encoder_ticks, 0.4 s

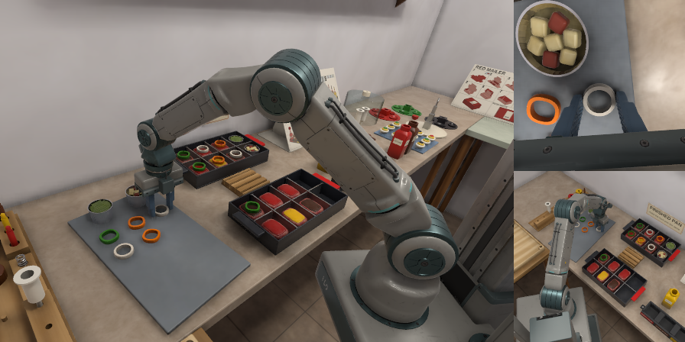R joints 21 45 -15 84 14 52 14, 567 -305 25, 1 0 -100, -82 -57 0, 42. Torso joints 504. Base. Camera 473 369 578, -19 -83 -53, -98 15 12
2292,2566,1876,3006,2206,2637,2210,42,504,0,0,2048

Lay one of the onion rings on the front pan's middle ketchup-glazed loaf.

2292,2495,1864,3033,2191,2680,2205,39,504,0,0,2048
